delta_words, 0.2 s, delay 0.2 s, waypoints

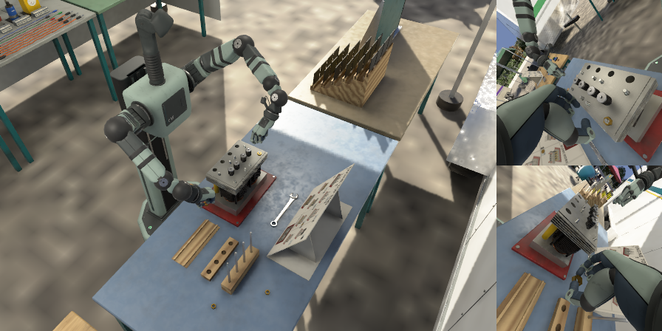R -181 1232 927, 0 100 0, 74 0 67, 6, tips 15 25 90, 16 51 92, 6 38 52, -8 36 47. L 31 1148 1191, 0 100 0, 71 0 70, 15, tips 14 -20 91, 14 -58 91, 5 -37 63, -8 -34 55. Base. Camera 1428, -1 74 68, 100 1 0

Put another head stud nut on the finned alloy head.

R right 62 up 29 away 59 ccw 17 close 6t501509497i501491495m500499501r500499501 L down 1 near 1 open 1t499500499i500500501m500500500r500500499 B500500500
